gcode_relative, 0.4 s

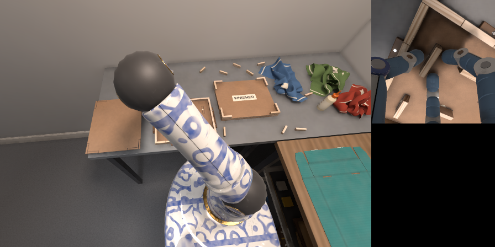R 473 202 18, 11 8 -99, 0 -100 -8, 29, tips 0 -22 147, 19 11 147, -21 11 145. Base. Head -6 60. Camera 6 145 703, 49 -5 -87, -10 -100 0

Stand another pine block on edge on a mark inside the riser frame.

G91 G1 X13.5 Y-19.1 Z49.2 A-0.6 B-0.4 C3.3 S29.5
M100 (middle) 8.7 -2.3 -2.2
